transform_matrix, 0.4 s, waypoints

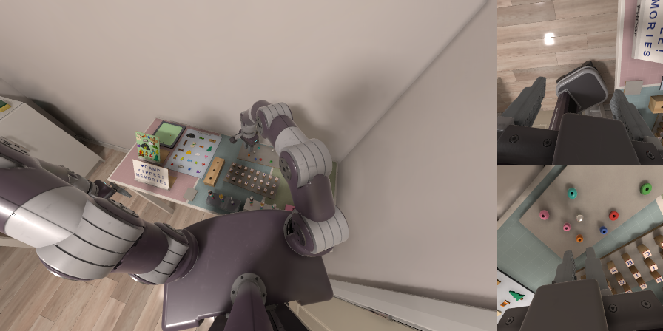R 543 -93 89, 0 0 -100, -82 -57 0, 18. L 263 445 235, 0 1 -100, 74 -68 0, 94. Base. Camera 9 -9 856, 49 -8 -87, -15 -99 0
right matrix: 0.574 -0.819 0.001 0.543 -0.819 -0.574 0.000 -0.093 0.000 -0.001 -1.000 0.089; gripper: 0.018
left matrix: 0.676 0.736 0.004 0.263 0.736 -0.676 0.007 0.445 0.008 -0.001 -1.000 0.235; gripper: 0.094
base: 0.000 0.000 0.000

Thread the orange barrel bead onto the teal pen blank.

right matrix: 0.574 -0.819 0.010 0.545 -0.819 -0.574 -0.003 -0.094 0.008 -0.007 -1.000 0.024
left matrix: 0.676 0.737 0.004 0.263 0.736 -0.676 0.006 0.445 0.007 -0.001 -1.000 0.235
